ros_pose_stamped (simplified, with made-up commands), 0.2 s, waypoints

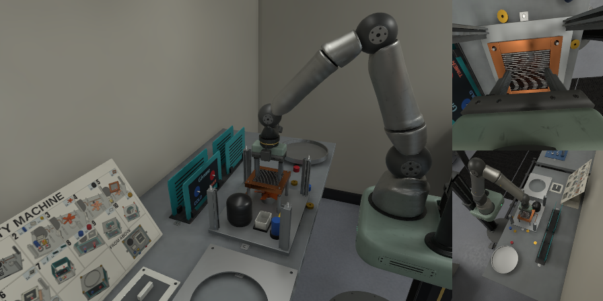R 452 58 130, 0 0 -100, -100 -3 0, 72. Base. Camera 174 906 671, 42 -79 -44, -90 -44 -5
pose: {position: {x: 0.4519, y: 0.0581, z: 0.1303}, orientation: {x: 0.716, y: -0.698, z: 0.000, w: 0.001}}
gripper: {position: 0.0721}
base: {forward: 0.0000, left: 0.0000, turn_left: 0.000}

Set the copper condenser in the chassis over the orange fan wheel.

pose: {position: {x: 0.4514, y: 0.0581, z: 0.1216}, orientation: {x: 0.716, y: -0.698, z: 0.000, w: 0.001}}
gripper: {position: 0.0746}
